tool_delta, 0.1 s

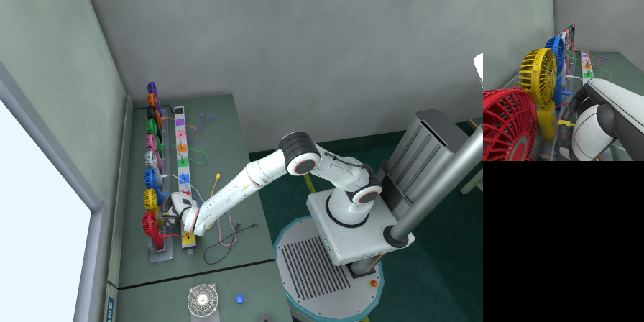R -325 1073 596, -57 82 -1, -5 -2 100, 0, tips 23 54 154, 26 82 157, 9 65 89, -15 62 79, -32 59 72. Base. Camera 1137, -1 77 64, 100 1 0

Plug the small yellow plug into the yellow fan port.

R500500500500500500500t502512495i503487493m500500500r500500500l500500500 B500500500
